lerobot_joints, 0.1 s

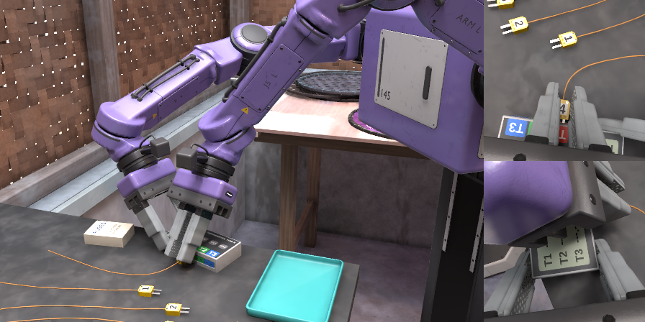R joints 92 -1 55 37 6 -93 103, 568 35 21, -37 49 -79, 80 60 0, 64. L joints 128 -8 28 94 85 55 107, 578 109 29, 47 35 -81, 59 -81 0, 15. Torso joints 672. Camera 684 780 437, -27 -89 -36, -96 30 0
{"right_j1.pos": 91.7, "right_j2.pos": -0.7, "right_j3.pos": 55.3, "right_j4.pos": 37.3, "right_j5.pos": 6.5, "right_j6.pos": -93.1, "right_j7.pos": 103.0, "right_grip.pos": 68, "left_j1.pos": 127.9, "left_j2.pos": -7.6, "left_j3.pos": 28.1, "left_j4.pos": 94.2, "left_j5.pos": 84.8, "left_j6.pos": 55.3, "left_j7.pos": 107.0, "left_grip.pos": 16, "t1.pos": 672.0}

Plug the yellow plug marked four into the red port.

{"right_j1.pos": 91.7, "right_j2.pos": -0.7, "right_j3.pos": 55.1, "right_j4.pos": 37.4, "right_j5.pos": 6.3, "right_j6.pos": -91.7, "right_j7.pos": 103.5, "right_grip.pos": 55, "left_j1.pos": 128.0, "left_j2.pos": -7.7, "left_j3.pos": 28.8, "left_j4.pos": 94.9, "left_j5.pos": 85.3, "left_j6.pos": 55.5, "left_j7.pos": 107.2, "left_grip.pos": 0, "t1.pos": 671.8}
